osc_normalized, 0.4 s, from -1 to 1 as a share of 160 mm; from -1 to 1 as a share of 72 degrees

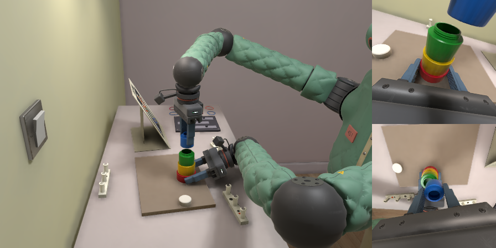R 721 -12 154, 0 0 -100, 30 -95 0, 42. L 719 2 28, 93 5 -37, 5 -100 0, 61. Camera 813 861 597, -9 -91 -41, -100 9 2

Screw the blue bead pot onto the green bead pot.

[0.002, 0.075, -0.050, 0.003, 0.003, 0.487, 0.32, 0.000, 0.007, 0.000, 0.000, 0.000, 0.001, 0.00]
